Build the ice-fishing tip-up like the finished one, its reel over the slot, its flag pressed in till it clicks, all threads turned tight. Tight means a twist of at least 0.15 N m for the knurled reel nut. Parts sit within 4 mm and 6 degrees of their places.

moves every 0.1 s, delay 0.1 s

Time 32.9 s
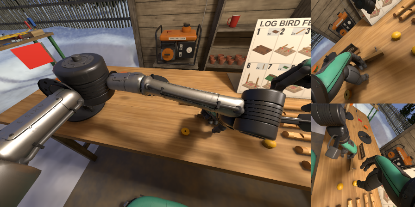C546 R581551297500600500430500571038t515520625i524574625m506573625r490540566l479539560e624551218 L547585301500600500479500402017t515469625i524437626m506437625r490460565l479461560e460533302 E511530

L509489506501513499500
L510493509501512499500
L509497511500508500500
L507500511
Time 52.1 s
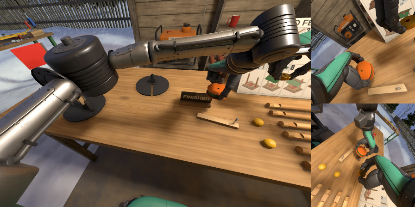C546 R595548321499600499404499527018t516533623i523566625m506565624r490543556l478542551e619528240 L557566320499600500475500403052t515486624i524421625m506418626r490458556l478458551e466526300 E511530

Rt504530486 L524515460499523499500e508495497
L516511472499516499500
L508506485500509500500
hold
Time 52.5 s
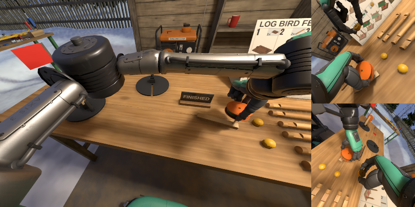C546 R595548321500600499404500527018t516533623i523566625m506565624r490543556l478542551e619528240 L566572305499600500448500415052t515486624i524421625m506418626r490458556l478458551e469526299 E511530

L500500499
L500500500499500499500
hold
hold
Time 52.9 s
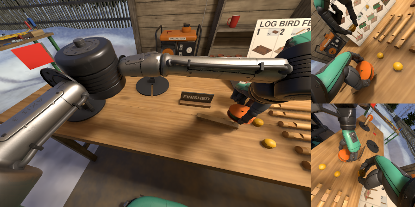C546 R595548321500600499404500527018t516533623i523566625m506565624r490543556l478542551e619528240 L566573305500600500447500415052t515486624i524421625m506418626r490458556l478458551e469526299 E511530

hold
hold
L499499500
R499499500
L499499500
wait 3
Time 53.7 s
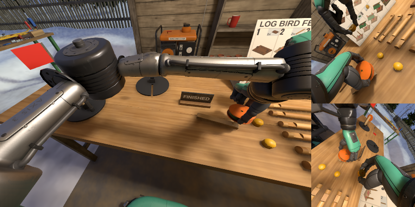C546 R595548321500600499404500527018t516533623i523566625m506565624r490543556l478542551e619528240 L566573305500600499447499415052t515486624i524421625m506418626r490458556l478458551e468526299 E511530

L500500499502500501500
L499502498504500502500
L499504496506500503500
L500505496505500503500i496520496m501524491
L500505497503500501500
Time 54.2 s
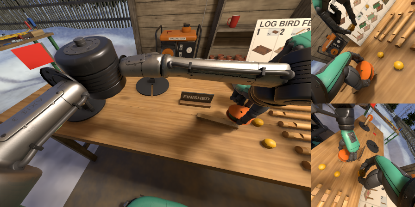C546 R595548321500600499404500527018t516533623i523566625m506565624r490543556l478542551e619528240 L566573304497600504447502415052t515486624i524421625m506418626r490458556l478458551e470525299 E511530

L500505499
L499506499
L500506500t504464492i496521496
L500504500
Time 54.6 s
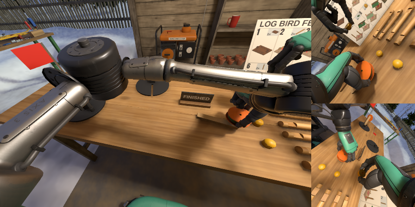C546 R595548321500600499404500527018t516533623i523566625m506565624r490543556l478542551e619528240 L566576304496600507447504416052t515487624i524421625m506418626r490458556l478458551e471526298 E511530

L500502500
Lt503462491i497522496m501525491
hold
hold
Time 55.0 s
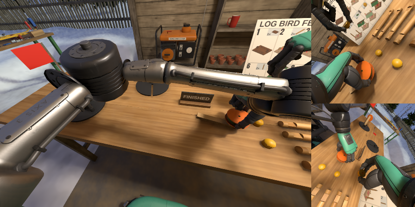C546 R595548321500600499404500527018t516533623i523566625m506565624r490543556l478542551e619528240 L566577304496600507447504416053t516487624i523421625m506418626r490458556l478458551e471527299 E511530

L499502500
L499506500
L500511499e501509501
L500513499e502516501
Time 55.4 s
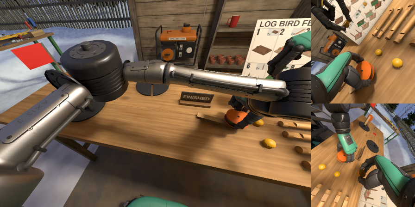C546 R595548321500600499404500527018t516533623i523566625m506565624r490543556l478542551e619528240 L566579304496600507447504415053t516487624i524421625m506418626r490458556l478458551e470527299 E511530

L500512500e500515501
L500507500
Rt502530486 L500504500t502463491
hold
